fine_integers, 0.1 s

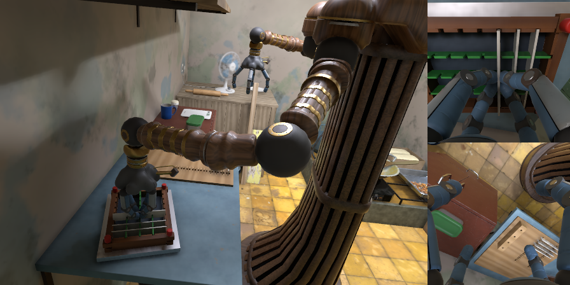R 372 -412 298, 0 0 -100, 0 100 0, 157, tips 0 -89 179, 89 0 179, 0 88 179, -88 0 179. L 602 517 69, 0 0 -100, -95 32 0, 6, tips 0 13 179, 13 0 179, 1 -12 179, -13 1 178. Base. Camera 262 1150 665, 17 -89 -43, -97 -22 8
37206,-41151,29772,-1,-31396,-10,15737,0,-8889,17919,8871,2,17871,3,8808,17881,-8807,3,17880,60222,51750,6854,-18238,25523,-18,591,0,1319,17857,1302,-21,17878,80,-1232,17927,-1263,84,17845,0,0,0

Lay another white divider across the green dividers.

37198,-41140,29779,-1,-31391,-20,15752,0,-8926,17955,8911,2,17866,3,8837,17870,-8838,3,17869,60185,51786,6370,-18240,25517,-19,0,100,516,17431,118,261,17235,-99,-44,17295,-255,-204,17256,5,-8,-3
